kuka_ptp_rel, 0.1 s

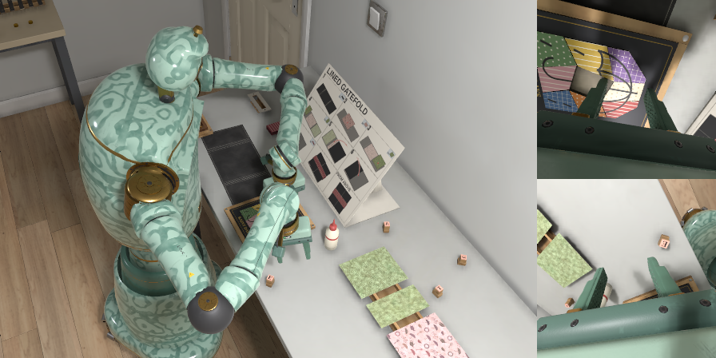R joints 90 61 -73 132 -140 116 115, 435 -241 129, 19 0 -98, -98 -9 -19, 60. L joints 94 15 -98 109 -132 100 2, 403 4 27, 1 -1 -100, 89 46 0, 54. Torso joints 243. Base. Camera 408 -1063 1270, -3 69 -73, 100 5 1

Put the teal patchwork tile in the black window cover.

R: PTP_REL {A1 0.05, A2 -0.11, A3 -0.04, A4 -0.02, A5 -0.04, A6 0.08, A7 0.03}
L: PTP_REL {A1 1.01, A2 2.59, A3 0.77, A4 3.20, A5 0.03, A6 0.19, A7 0.64}
